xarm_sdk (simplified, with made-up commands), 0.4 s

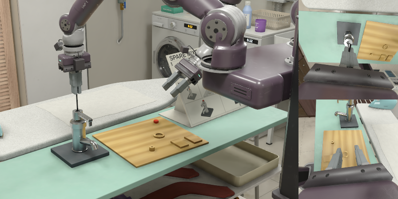R 443 65 1045, 16 76 -63, 97 0 25, 40. L 505 413 1099, 0 -1 -100, -7 -100 1, 3. Base. Camera -834 1079 1621, 76 -55 -35, -58 -81 0
right.set_servo_cartesian([442.5, 65.5, 1044.9, 158.5, -47.5, 105.9])
right.set_gripper_position(365)
left.set_servo_cartesian([504.9, 412.5, 1099.1, 179.7, -0.1, -3.7])
left.set_gripper_position(31)
base.move(0.0, 0.0, 0.0)

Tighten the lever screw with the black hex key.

right.set_servo_cartesian([442.6, 65.7, 1044.9, 158.5, -47.6, 105.9])
left.set_servo_cartesian([504.9, 412.0, 1097.8, 179.7, 0.0, -6.7])
left.set_gripper_position(0)
